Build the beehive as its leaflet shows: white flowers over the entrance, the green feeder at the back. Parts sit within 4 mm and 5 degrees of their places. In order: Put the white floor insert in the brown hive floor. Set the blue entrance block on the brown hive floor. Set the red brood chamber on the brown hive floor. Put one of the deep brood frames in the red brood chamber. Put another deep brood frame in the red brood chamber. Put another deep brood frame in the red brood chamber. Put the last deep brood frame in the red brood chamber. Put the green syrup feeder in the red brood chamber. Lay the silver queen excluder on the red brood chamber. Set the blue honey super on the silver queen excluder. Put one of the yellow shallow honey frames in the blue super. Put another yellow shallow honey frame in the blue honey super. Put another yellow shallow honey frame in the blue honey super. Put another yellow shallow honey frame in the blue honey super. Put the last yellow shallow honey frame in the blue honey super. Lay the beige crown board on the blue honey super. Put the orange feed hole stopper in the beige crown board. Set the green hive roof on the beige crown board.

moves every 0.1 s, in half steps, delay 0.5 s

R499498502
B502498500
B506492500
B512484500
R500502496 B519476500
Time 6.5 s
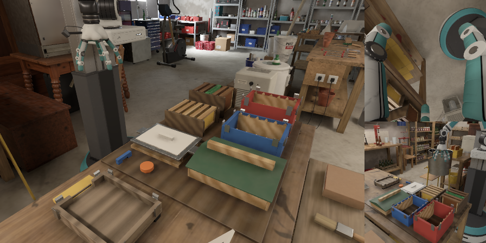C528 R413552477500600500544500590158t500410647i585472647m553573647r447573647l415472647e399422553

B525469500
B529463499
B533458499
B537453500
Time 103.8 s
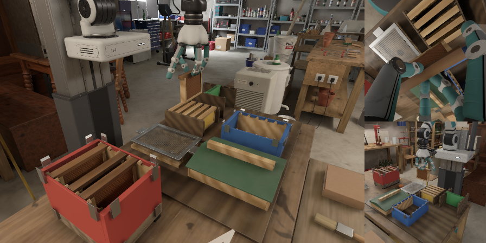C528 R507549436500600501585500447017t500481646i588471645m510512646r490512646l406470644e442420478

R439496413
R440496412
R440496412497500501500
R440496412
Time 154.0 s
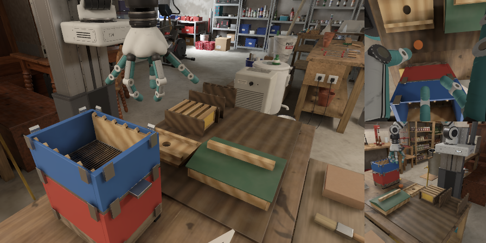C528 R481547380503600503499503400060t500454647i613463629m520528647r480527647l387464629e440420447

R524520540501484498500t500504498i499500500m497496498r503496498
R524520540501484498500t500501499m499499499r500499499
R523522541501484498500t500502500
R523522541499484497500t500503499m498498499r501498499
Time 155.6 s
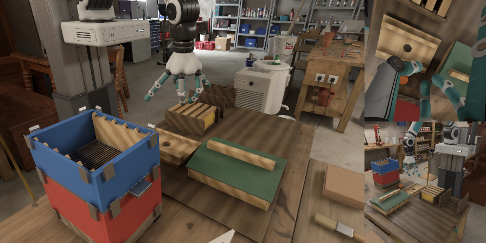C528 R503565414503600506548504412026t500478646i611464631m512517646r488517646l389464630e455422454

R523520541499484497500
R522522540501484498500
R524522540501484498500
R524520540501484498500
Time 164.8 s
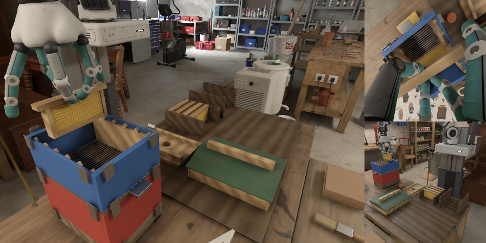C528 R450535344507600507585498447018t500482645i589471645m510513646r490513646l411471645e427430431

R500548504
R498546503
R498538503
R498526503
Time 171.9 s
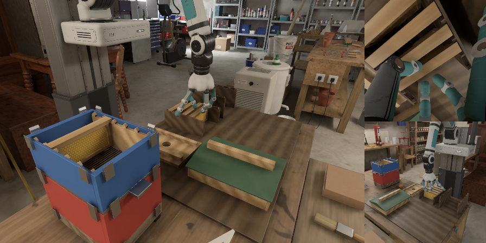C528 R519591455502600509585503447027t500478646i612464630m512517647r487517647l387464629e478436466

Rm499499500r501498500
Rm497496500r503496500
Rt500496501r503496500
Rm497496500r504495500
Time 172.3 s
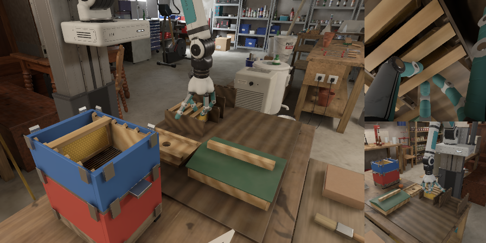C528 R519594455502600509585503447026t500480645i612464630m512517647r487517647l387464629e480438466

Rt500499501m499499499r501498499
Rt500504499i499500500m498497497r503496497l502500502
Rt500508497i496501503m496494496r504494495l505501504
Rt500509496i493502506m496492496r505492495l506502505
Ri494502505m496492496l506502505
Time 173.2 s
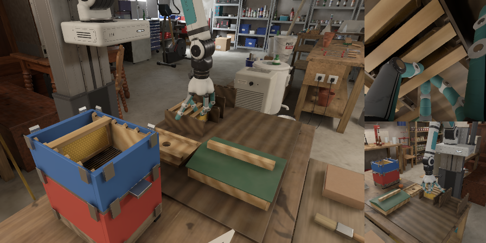C528 R518595455502600509585503447018t500482645i607465634m509514646r491514646l390464631e480439466

R497498501i502499499l506502504
R497488501l507502504
R497476501m498492496l507502504
R498458499r503492496l507502504
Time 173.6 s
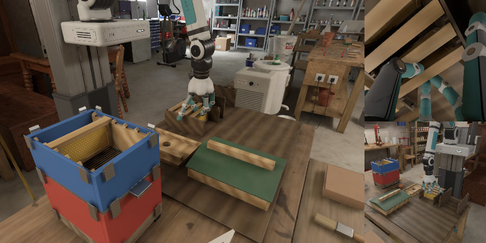C528 R518595455502600509585503447018t500483645i599468641m509514646r491514646l397467637e480439466

R498444499t500509495l506502503
R497434498
R497428498
R494420491
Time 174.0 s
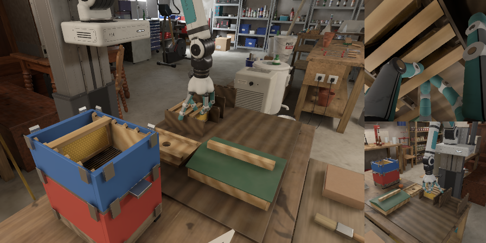C528 R518593455502600509585503447017t500482645i599468641m509513646r491513646l405469642e479437466

R489416481
R473424457i499500500r502492496
R461436432
R453450415500500500500i499501501m499493497r501492496
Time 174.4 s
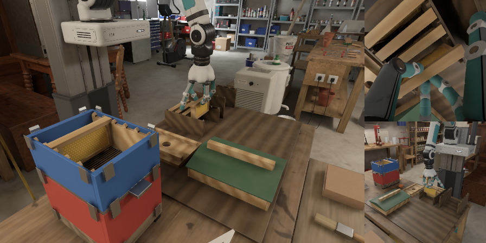C528 R518581455503600509585502447017t500482645i600467640m509513646r491513646l411471645e474430468

R449460410498500499500i496502502
R449464410
R448464411i499500501
R449464410t500510495i497501501
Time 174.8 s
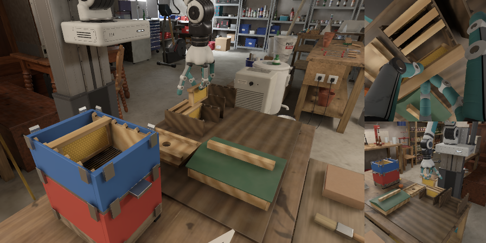C528 R515564448503600509585502447017t500482645i599468641m509513646r491513646l411471645e462419471

R449464410498500499500
R449464410i502499498r501492497
R448464411
R449464413
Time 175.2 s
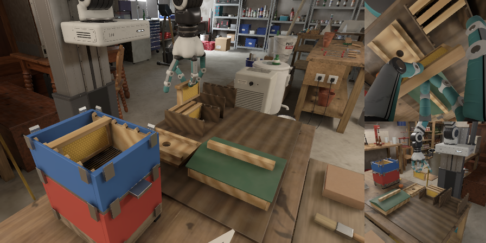C528 R504555428504600509585501447018t500482645i595469643m509513646r490513646l411471645e452415465

R449464413498500499500
R450464411
R449464410
R448466411m500492497
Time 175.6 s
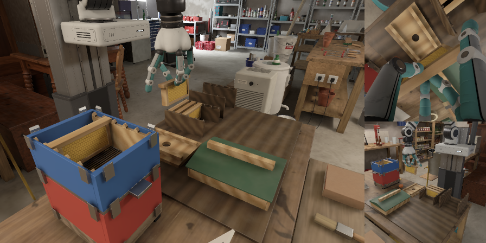C528 R493547408505600508585500447018t500482645i591470645m509513646r490513646l411471645e445414460

R449468413
R449476410498500499500
R447488409
R447498409
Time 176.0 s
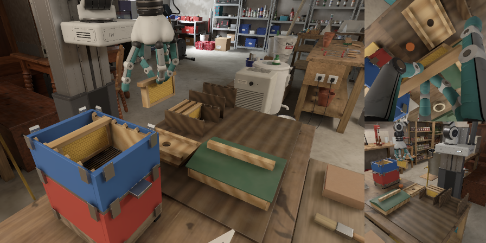C528 R483540388506600508585500447018t500482645i594469644m509513646r490513646l411471645e439415454

R447504409
R449504413498500499500
R453502422
R464500441
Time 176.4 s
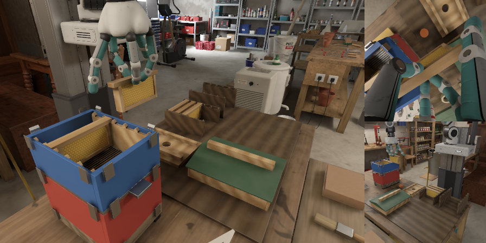C528 R472534368506599508585499447018t500482645i594469644m510513646r490513646l411471645e435419445

R477500462497500501500
R489498484
hold
hold
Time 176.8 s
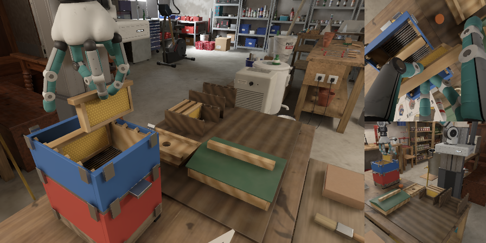C528 R460535345507599508585499447018t500482645i594469644m510513646r490513646l411471645e431431430

R498498503498500499500
R499498502t500511494m501492497r500492497
R501502503502500504500
R502514504508498510500
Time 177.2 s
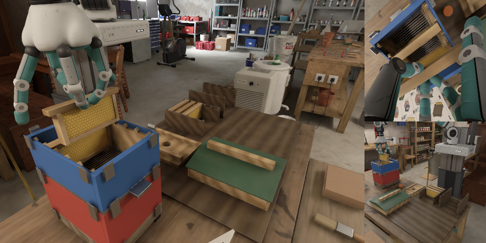C528 R457536339506600507585498447018t500482645i594469644m510513646r490513646l411471645e430435427

R502528504508498510500
R502538504504500505500
R500544504
R500548504
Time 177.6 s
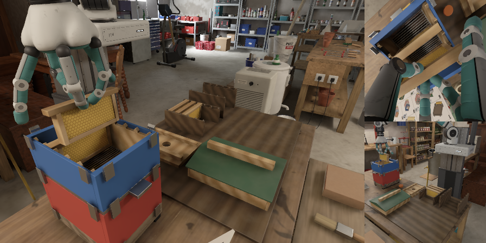C528 R457536339506600507585498447018t500482645i594469644m510513646r490513646l411471645e430435427

R500546504
R500532504
R498522503
R499514502
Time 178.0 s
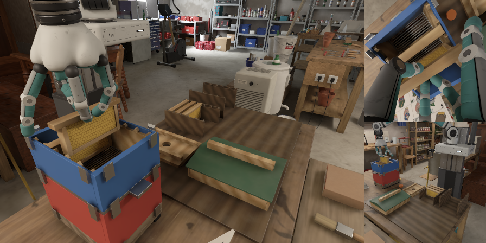C528 R457544340501599512585505448018t500482645i594469644m510513646r490513646l411471645e432441423

R499512502
R501512503
R500510504
hold
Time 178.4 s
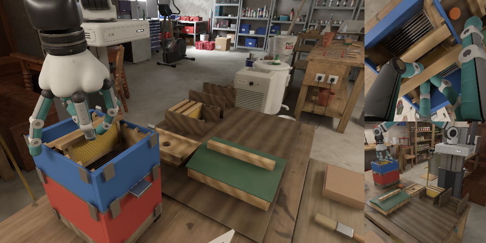C528 R457553340501599512585505448018t500482645i594469644m510513646r490513646l411471645e433445421

hold
R499498502
hold
hold
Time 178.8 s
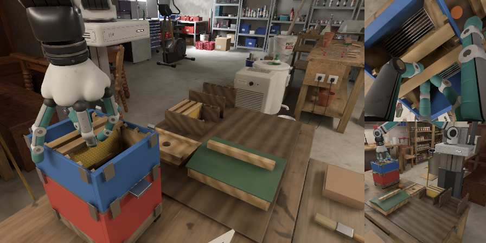C528 R457556340501599511585505448018t500482645i594469644m510513646r490513646l411471645e433446420

Rt500506497i503499498m500497499r500496498
R502498501t500501500i501500500m499500500r500499500
Rt500499500m500501500r500501500
R502498501m501501500r499501500
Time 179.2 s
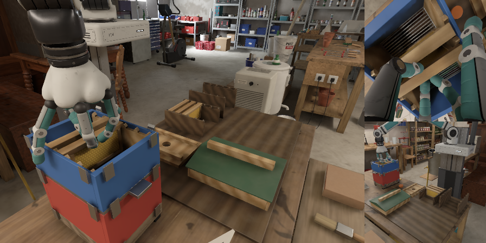C528 R457556340501599511585505448018t500482645i594469644m510513646r490513646l411471645e433446420

R502494501t500499500
R501488503m502501500r498502500l498499499
R501474503500500500500t500495500i505498497m504505500r496506500l493498497
R501458506t500493500i510497493m505506500r495506500l485495491
R508446522t500494500i512496491r496505500l484495490
R517446544t500502500i514495488m500500501r501499500l482494487
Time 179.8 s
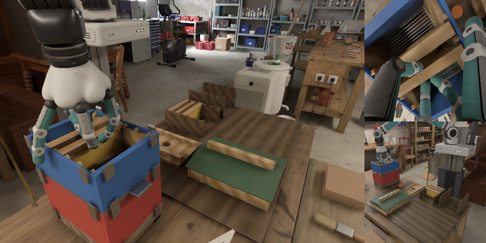C528 R458556340501599511585505448020t500480646i594469644m510514646r490514647l411471645e433447420

R530466572t500502500i510497491m499499500r502499500l488496491
R539492591t500506498i504499496m497496498r504496498l496499497
R545506600500500500500t500501500i503499497m499499500r501499500l498499498
R545508600
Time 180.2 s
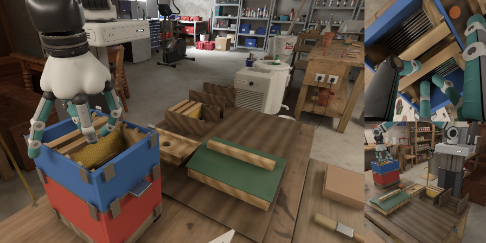C528 R458551340501599512585505448030t500475646i598468641m513517646r487518646l405469642e433444422

R545506600t500502499i500500501m498498499r501498499l499500499
R542506601t500500501i501500499m500500501r500500501l498499498
R542510601499500497500m499500500r500499500
R543516599t500503499i499500501m498498499r502498499l499500499
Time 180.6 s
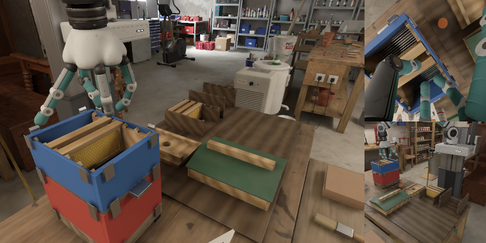C528 R464544354501599511585505448030t500476646i611464631m513518646r487518646l388464630e435432431

R543526596t500501500i501499499m500501500r499500500l498500498
R540536593500500500500l498500498
R540544590i501500499m501501501r499502501
R540546590l496499496
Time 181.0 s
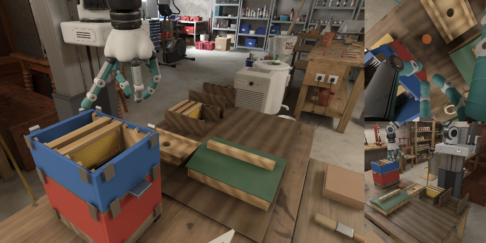C528 R474546376501599511585505448026t500478645i612464630m512516646r488517646l390464632e438422442

R538546589
R538546589499502497500
R538548589
R538546589
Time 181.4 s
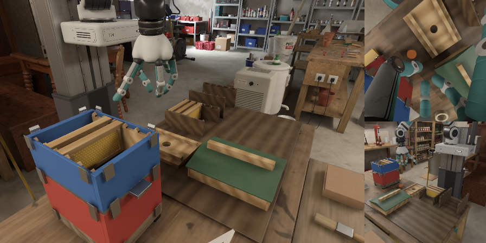C528 R484554399501600510585504448026t500478646i612463629m512517646r488516646l390464632e444418452

R539546587
R538546589
R538546589499500497500
R538546589
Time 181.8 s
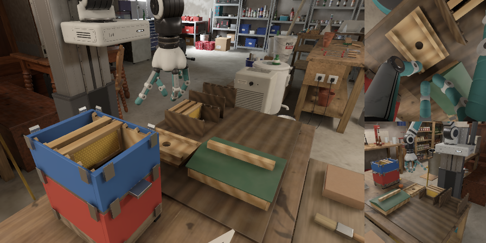C528 R492563416502600509585503447027t500478646i613463629m512517647r488517646l389464631e450418455

R537544583
R532540576
R525530557
R517518537
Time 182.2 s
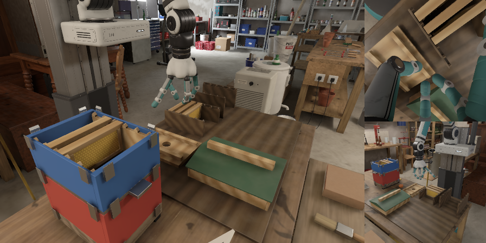C528 R501574436502600509585503447027t500478646i613463629m512517647r488517646l389464631e460422460

R506508516
hold
hold
R497498501
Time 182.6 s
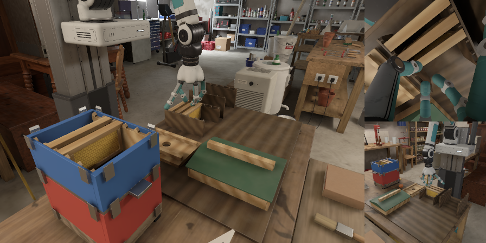C528 R509584455502600508585502447027t500478646i613463629m512517647r488517646l389464631e471428467

R497500501
R497510498
R497520498
R497522498
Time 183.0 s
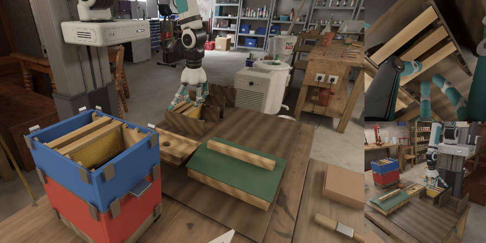C528 R511587460503600508585502447027t500478646i613463629m512517647r488517646l389464631e474430469

R497518498
R497514498
R498512499
R498512499
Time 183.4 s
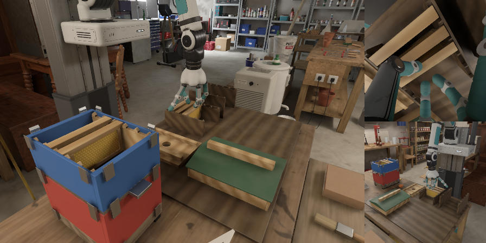C528 R511589460503600509585502447027t500478646i613463629m512517647r488517646l389464631e475431469

R497512501
Rt500499501
R496502500t500497502
R496502500t500496502m499499500r500499500l498499498
